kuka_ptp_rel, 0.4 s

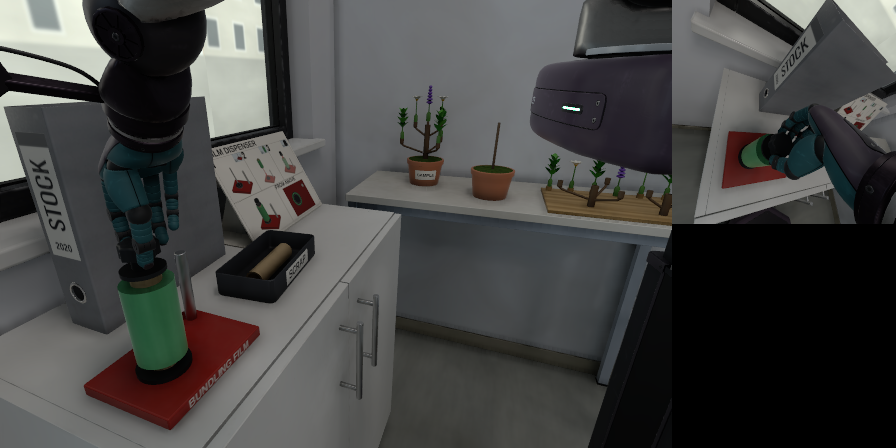R joints -63 69 -54 96 39 23 44, 574 148 177, -1 2 -100, 78 -63 -2, 33, tips 18 22 124, 22 72 126, 4 69 125, -12 66 122, -28 68 110. Torso joints 848. Base. Camera 293 466 344, 18 -91 -36, -98 -19 -1

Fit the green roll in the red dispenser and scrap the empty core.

PTP_REL {A1 7.17, A2 9.10, A3 -7.29, A4 -21.19, A5 -0.38, A6 38.36, A7 41.10}
GRIP(18.8)
